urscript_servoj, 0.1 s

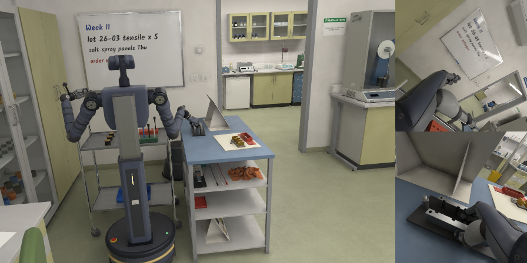R joints 14 13 20 97 -26 -87 77, 499 -523 891, 31 -6 -95, -12 -99 2, 13, tips 14 31 124, 24 59 126, 6 59 126, -10 43 56, -22 41 51. L joints 16 32 32 118 85 -66 67, 508 327 1280, 36 -93 8, -93 -35 4, 96, tips 15 12 123, 21 -106 124, 4 -106 125, -13 -107 122, -28 -104 102. Torso joints 768. Base. Camera -1978 -177 1661, 94 -14 -31, -16 -99 -4
servoj([0.2386, 0.2271, 0.3512, 1.6847, -0.4462, -1.5220, 1.3372]) # right
rq_move(221) # right
set_thumb([0.014, 0.031, 0.124]) # right
set_index([0.024, 0.059, 0.126]) # right
set_middle([0.006, 0.059, 0.126]) # right
set_ring([-0.010, 0.043, 0.056]) # right
set_little([-0.022, 0.041, 0.051]) # right
servoj([0.2756, 0.5510, 0.5647, 2.0555, 1.4768, -1.1508, 1.1725]) # left
rq_move(0) # left
set_thumb([0.015, 0.012, 0.123]) # left
set_index([0.021, -0.106, 0.124]) # left
set_middle([0.004, -0.106, 0.125]) # left
set_ring([-0.013, -0.107, 0.122]) # left
set_little([-0.028, -0.104, 0.102]) # left
set_torso([0.768])
set_base([0.000, 0.000, 0.0000])

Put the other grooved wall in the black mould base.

servoj([0.2384, 0.2258, 0.3513, 1.6826, -0.4457, -1.5228, 1.3374]) # right
rq_move(209) # right
set_thumb([0.014, 0.028, 0.124]) # right
set_index([0.025, 0.062, 0.126]) # right
set_middle([0.006, 0.062, 0.126]) # right
set_ring([-0.011, 0.043, 0.056]) # right
set_little([-0.021, 0.041, 0.051]) # right
set_base([0.000, 0.000, 0.0001])
